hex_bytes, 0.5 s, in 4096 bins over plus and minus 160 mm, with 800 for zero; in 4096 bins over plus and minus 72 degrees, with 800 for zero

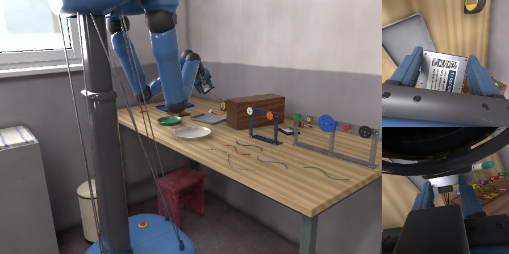R 78 302 1738, 32 77 55, 84 -50 21, 42. L 69 308 1832, 40 84 36, 84 -49 21, 69. Base. Camera 1301, -1 29 96, 100 3 0

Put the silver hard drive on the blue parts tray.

69A80D57D8008008008E68008008008008008006A3800800800
